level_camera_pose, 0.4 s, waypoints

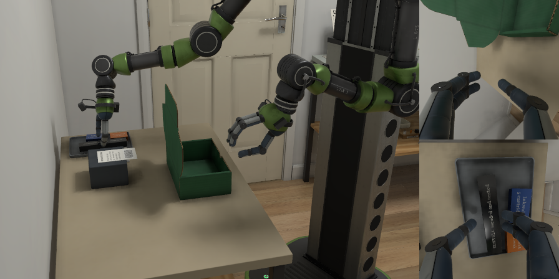R -362 710 1531, -17 98 9, -26 -13 96, 43, tips 0 -31 145, 12 30 146, -12 30 146. L 74 551 1136, -79 57 -20, 56 82 14, 30, tips 0 24 145, 12 -23 146, -12 -23 146. Base. Camera 754, 0 42 91, 100 0 0
R410677633483598509474487596043t500500500i500500500m500500500 L518638534421557480556582514030t500500500i500500500m500500500 B500500500

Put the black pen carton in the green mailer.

R410682633483598509473486595043t500500501
